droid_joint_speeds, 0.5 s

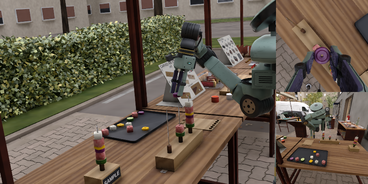R joints 26 119 -48 112 -58 102 52, 484 266 1095, 19 22 -96, 77 -64 1, 34. Torso joints 561. Base. Camera -79 1475 1437, 52 -82 -24, -86 -51 -9

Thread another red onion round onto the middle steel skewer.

[-0.10, 0.01, -0.02, -0.01, -0.02, 0.01, 0.12, 1.00, -0.001, 0.000, 0.000, 0.000]
